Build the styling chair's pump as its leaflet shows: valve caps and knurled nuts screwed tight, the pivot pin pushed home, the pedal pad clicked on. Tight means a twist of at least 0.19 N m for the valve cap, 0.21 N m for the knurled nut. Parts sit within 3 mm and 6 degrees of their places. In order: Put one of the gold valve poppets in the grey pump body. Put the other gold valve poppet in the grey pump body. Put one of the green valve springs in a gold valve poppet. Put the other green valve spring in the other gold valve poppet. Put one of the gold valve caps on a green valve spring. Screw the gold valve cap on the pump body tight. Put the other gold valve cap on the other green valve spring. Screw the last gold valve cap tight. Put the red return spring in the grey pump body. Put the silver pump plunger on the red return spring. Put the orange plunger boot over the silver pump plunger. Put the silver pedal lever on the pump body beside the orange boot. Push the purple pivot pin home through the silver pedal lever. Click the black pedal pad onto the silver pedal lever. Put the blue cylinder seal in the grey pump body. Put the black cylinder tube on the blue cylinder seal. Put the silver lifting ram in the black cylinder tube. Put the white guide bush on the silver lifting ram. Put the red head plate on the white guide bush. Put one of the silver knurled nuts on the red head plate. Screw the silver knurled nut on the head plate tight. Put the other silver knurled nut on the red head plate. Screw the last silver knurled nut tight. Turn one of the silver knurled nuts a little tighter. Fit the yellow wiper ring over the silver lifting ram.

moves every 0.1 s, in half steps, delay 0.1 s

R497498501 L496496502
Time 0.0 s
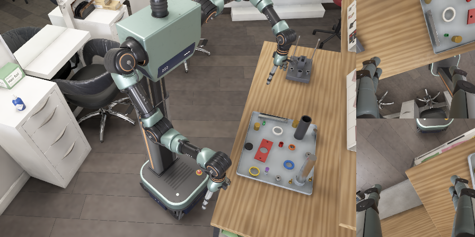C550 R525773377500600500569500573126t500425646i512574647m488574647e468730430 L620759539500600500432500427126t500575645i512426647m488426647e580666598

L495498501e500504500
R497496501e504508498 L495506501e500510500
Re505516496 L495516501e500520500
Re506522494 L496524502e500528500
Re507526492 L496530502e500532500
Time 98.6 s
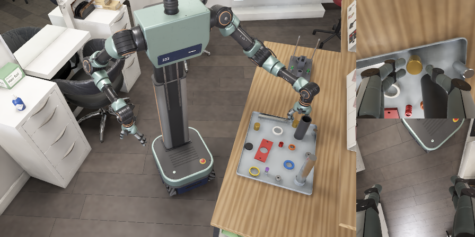C550 R417827488500600500595500469126t500425646i512574647m488574647e376732546 L650810497500600500581500441037t500528645i512473647m488474647e599739557

L499506502t500496499i500503499m500503499
Lt500498500i500502500m500502500
Lt500496499i500503499m500503499
Lt500490497i500508498m500508498
Lt500485495i500512497m500512497
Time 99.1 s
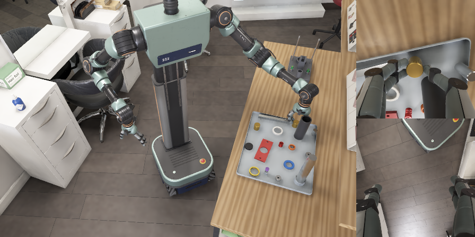C550 R417827488500600500595500469126t500425646i512574647m488574647e376732546 L650812497500600500581500441025t500522645i512479646m488479646e598740556

L499494502t500485494i500512496m500513496
L498480503
L497466505500496500500
L494462510500484500500
L491462520500470500500
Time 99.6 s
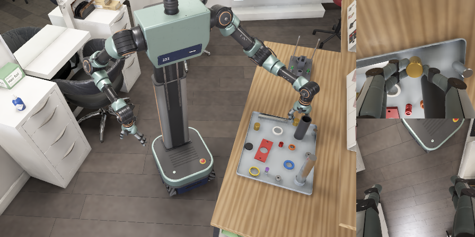C550 R417827488500600500595500469126t500425646i512574647m488574647e376732546 L649807497500600500583500444022t500520645i512481646m488480646e599739558

L487460532500454500500
L483456541500440500500
L483452546499434502500
L482454543499438502500
L486462533500448500500
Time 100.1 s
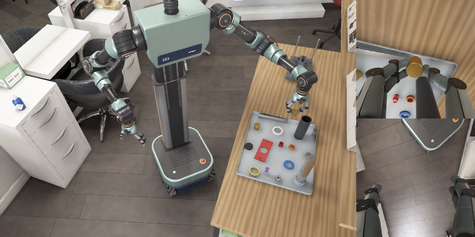C550 R417827488500600500595500469126t500425646i512574647m488574647e376732546 L646796507500600500599500489022t500520645i512481646m488480646e603733572

L490474522500464500500
L493486512499482502500
hold
hold
L500496500
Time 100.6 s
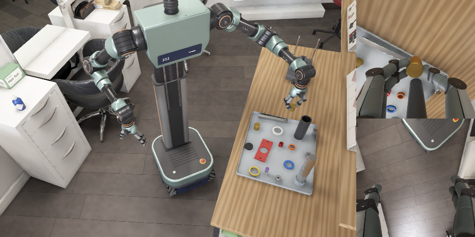C550 R417827488500600500595500469126t500425646i512574647m488574647e376732546 L644792511500600500599500511022t500520645i512481646m488480646e607726581

hold
hold
hold
L501496503
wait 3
B498503504
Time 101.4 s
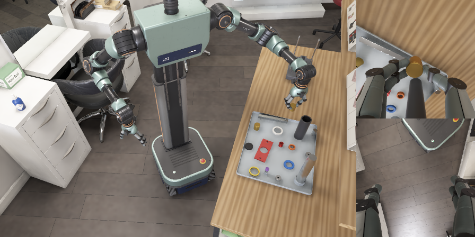C550 R417827488500600500595500469126t500425646i512574647m488574647e376732546 L645792511500600500599500511022t500520645i512481646m488480646e608725581

B492512517
B484524535
B476535550
B471541560
B470543562
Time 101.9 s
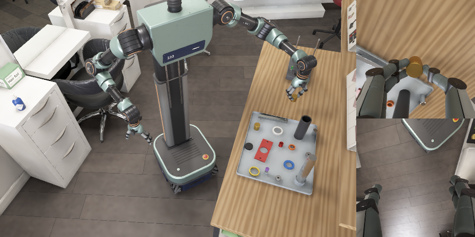C550 R429828491500600501597500478126t500425646i512574647m488574647e384732546 L653791534500600500598499520022t500520645i512481646m488480646e611725602

B473539557
B478532547
B485521532
hold
hold
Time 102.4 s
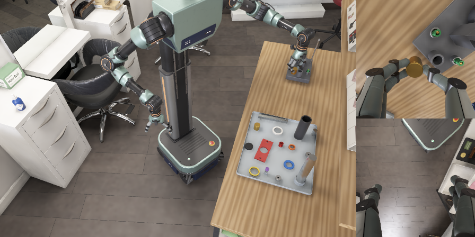C550 R455827504500600499600500496126t500425646i512574647m488574647e399732547 L667792589500600499592501538022t500520645i512481646m488480646e612725645

hold
hold
hold
L500500507500498500500
hold
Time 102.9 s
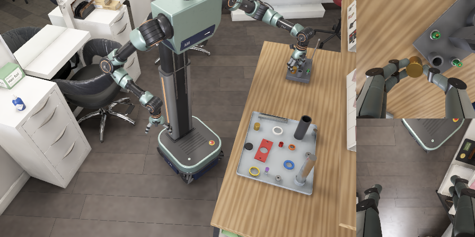C550 R455827503500600500600500497126t500425646i512574647m488574647e400732547 L667792588500600500592500539022t500520645i512481646m488480646e611725646

hold
hold
L513488501500484500500
L533480507500466500500
L554472515500446500500
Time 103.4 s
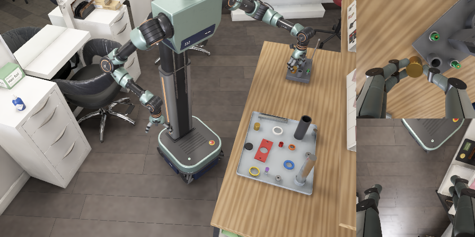C550 R455827503500600500600500497126t500425646i512574647m488574647e400732547 L668791589500600500590500543022t500520645i512481646m488480646e612725645

L565470519498432499500
L570476519498424499500
L565490519500424500500
L558508519500424500500
L551524520499426497500
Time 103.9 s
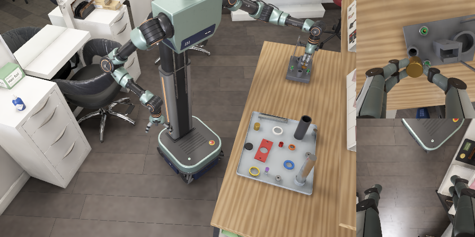C550 R455827503500600500600500497126t500425646i512574647m488574647e400732547 L685786594500600499549501587022t500520645i512481646m488480646e617725636

L537530516499442497500
L524528514501460498500
L509516508501478498500
L501502503
hold
